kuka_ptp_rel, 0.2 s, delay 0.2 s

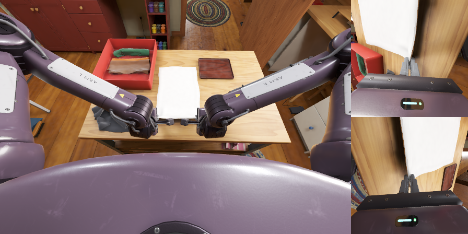R joints 98 31 -128 133 -57 -53 93, 381 -110 55, 59 7 -80, 81 0 59, 5. L joints 100 24 -130 131 -58 -51 99, 382 95 54, 59 -7 -80, -81 0 -59, 5. Torso joints 709. Base. Head 0 63. Camera 97 0 603, 46 0 -89, 0 -100 0

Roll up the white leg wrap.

R: PTP_REL {A1 -2.39, A2 -1.67, A3 -0.39, A4 -0.19, A5 -1.73, A6 -2.31, A7 3.27}
R: GRIP(4.4)
L: PTP_REL {A1 -2.15, A2 -1.67, A3 -0.72, A4 0.08, A5 -1.42, A6 -2.46, A7 2.80}
L: GRIP(4.3)
